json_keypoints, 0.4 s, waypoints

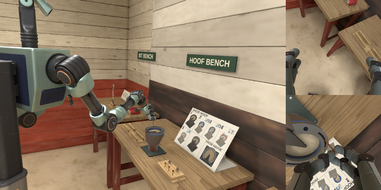R 698 -309 220, 59 -26 -77, 80 36 49, 0, tips 0 -5 145, 12 10 147, -12 1 144. L 545 235 279, 67 -1 -75, 27 -93 25, 126, tips 0 75 145, 12 -74 147, -12 -74 147. Base. Camera -456 -837 675, 86 46 -22, 48 -87 4
{"right": {"points": [627.3, -278.4, 312.3, 689.6, -312.6, 215.1, 705.5, -305.5, 224.8], "thumb": [0.0, -4.9, 144.7], "index": [11.5, 9.7, 146.8], "middle": [-11.5, 0.8, 143.9]}, "left": {"points": [465.0, 235.8, 369.0, 564.7, 167.3, 297.6, 525.0, 303.1, 261.2], "thumb": [0.0, 74.9, 145.4], "index": [11.5, -74.1, 146.6], "middle": [-11.5, -73.9, 146.7]}, "base": [0.0, 0.0, 0.000]}

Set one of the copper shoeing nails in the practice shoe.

{"right": {"points": [625.1, -280.5, 307.3, 688.6, -313.5, 210.5, 704.4, -306.5, 220.5], "thumb": [0.0, 12.4, 135.1], "index": [11.5, -11.0, 136.9], "middle": [-11.5, -7.7, 139.6]}, "left": {"points": [465.5, 236.0, 369.0, 565.1, 167.5, 297.5, 525.4, 303.2, 261.2], "thumb": [0.0, 74.5, 145.9], "index": [11.5, -73.3, 146.4], "middle": [-11.5, -73.2, 146.9]}, "base": [0.1, 0.0, 0.000]}
